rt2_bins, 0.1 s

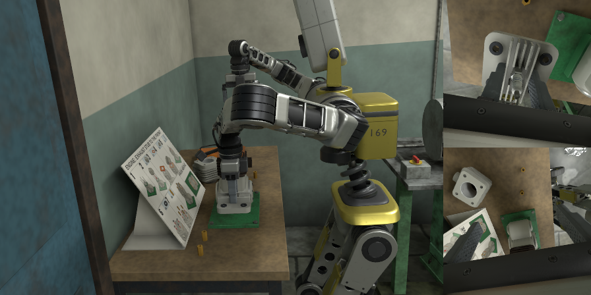R 329 -292 313, 0 0 -100, -100 0 0, 110. L 343 144 139, 0 0 -100, -1 -100 0, 35. Base. Camera 234 1195 616, 12 -95 -30, -99 -10 -8

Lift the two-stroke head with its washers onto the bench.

0 128 128 128 128 128 128 0 127 132 113 128 128 128 202 128 128 128
